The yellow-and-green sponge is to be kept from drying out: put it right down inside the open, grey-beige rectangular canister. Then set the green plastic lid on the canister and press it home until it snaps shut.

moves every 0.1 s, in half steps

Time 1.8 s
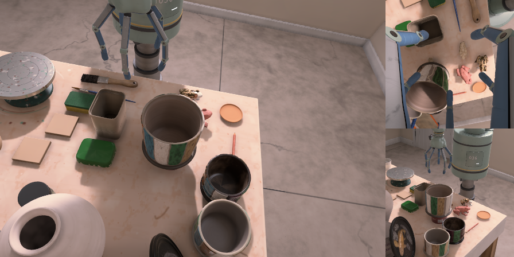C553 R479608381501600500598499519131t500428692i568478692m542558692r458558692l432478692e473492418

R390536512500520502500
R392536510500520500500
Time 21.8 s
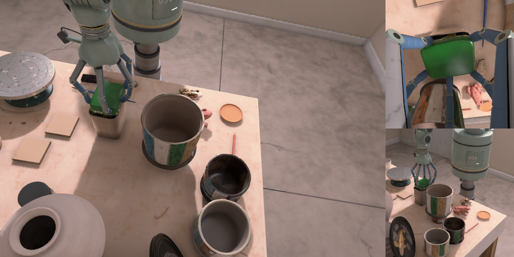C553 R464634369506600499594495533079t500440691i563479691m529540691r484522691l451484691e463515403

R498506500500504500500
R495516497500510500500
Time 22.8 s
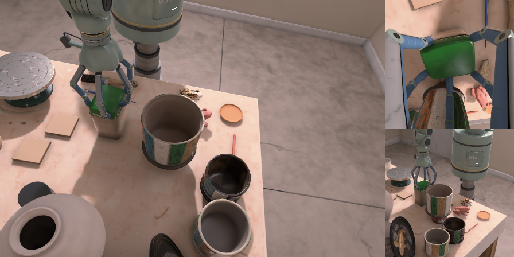C553 R464638368505600498596495527079t500441691i563479691m529540691r484522691l451484691e463519402

R498528500
hold
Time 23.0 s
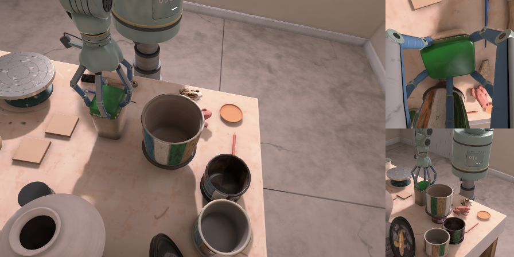C553 R464638368505600498596495527079t500441691i564479691m529540691r484522691l451484691e463519401

R498528502
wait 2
R498510502
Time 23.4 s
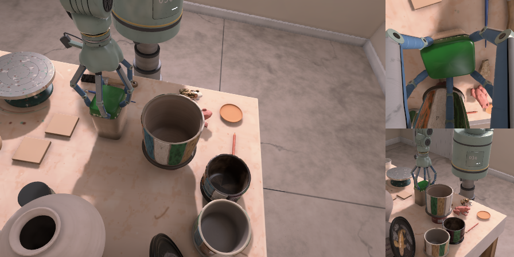C553 R464638368505600498596495527079t500441691i563479691m529540690r484522691l451484691e463519401

R498494502
R498484502
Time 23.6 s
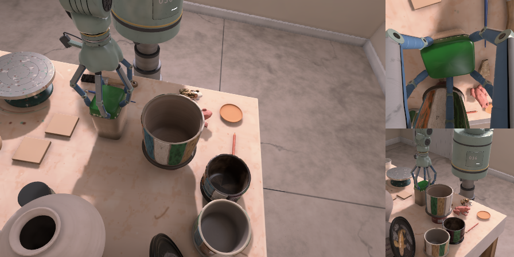C553 R464638368505600499596495527079t500441691i563479691m529540691r484522691l451484691e463518402

R498478502
R500484500
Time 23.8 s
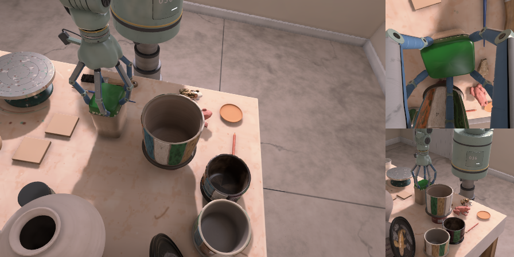C553 R463636369506600498596495527079t500440691i563479691m529540691r484522691l451484691e462516403

R500492498
hold
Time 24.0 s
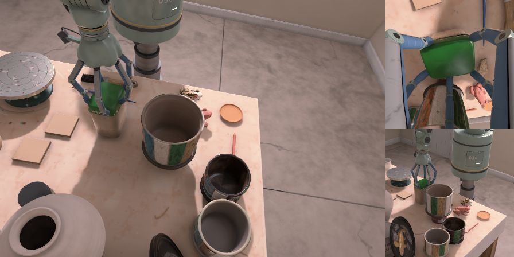C553 R463635369506600498596495527079t500440691i563479691m529540691r484522691l451484691e462516403

hold
hold
R500508500
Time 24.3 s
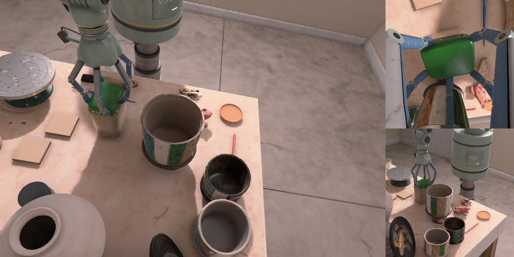C553 R463635369506600498596495527079t500440691i563479691m529540691r484522691l451484691e462516403

R500516500
R500518500
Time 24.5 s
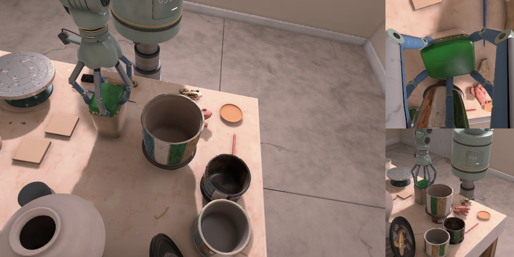C553 R463637369506600498596495527079t500440691i563479691m529540691r484522691l451484691e462517402

R500512500
R500506500
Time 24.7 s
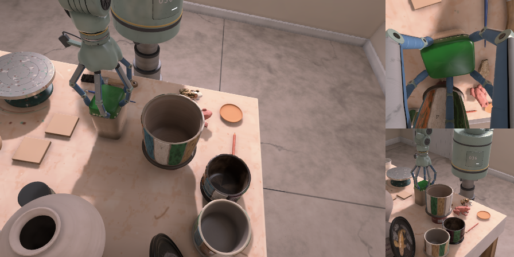C553 R463638369506600498596495527079t500440691i563479691m529540691r484522691l451484691e462518402

hold
hold
Rt500516499i478507499m487482497r513482493l521507497
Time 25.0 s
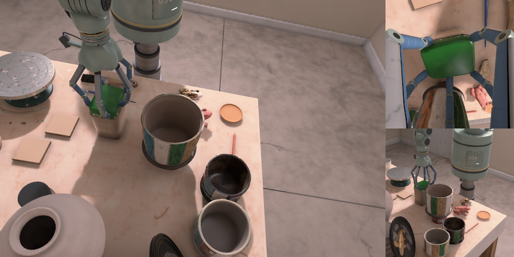C553 R463638368506600498596495527079t500441691i563479691m529540691r484522691l451484691e462518402

R500504500t500499500i500500501m500500501r500500501l500500501
Ri501500500m500501500r500501500l499500500
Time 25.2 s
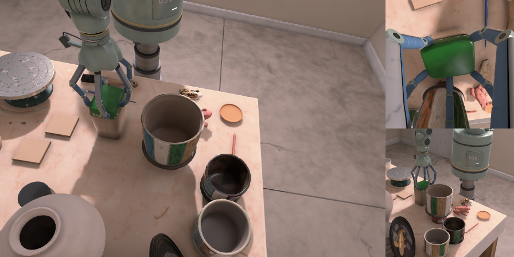C553 R463638368506600498596495527080t500440691i564479691m529541691r484523692l451484691e462518402

R498502502t500499500i501500500m501501500r499501500l499500500
R498500502t500499500i501500500r499501499l499500499
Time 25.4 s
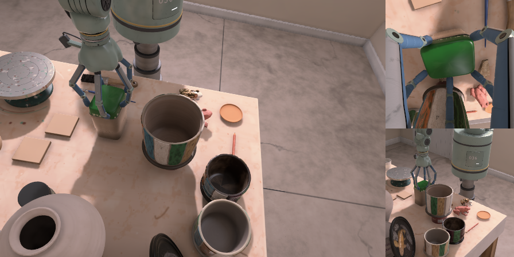C553 R463638369506600498596495527084t500438691i566479691m531542691r482524692l449483692e462518402

R500498500t500498500i502499500m501501500r499501500l498499500
R500496500t500493500i507498500m507510500r493510500l490497500
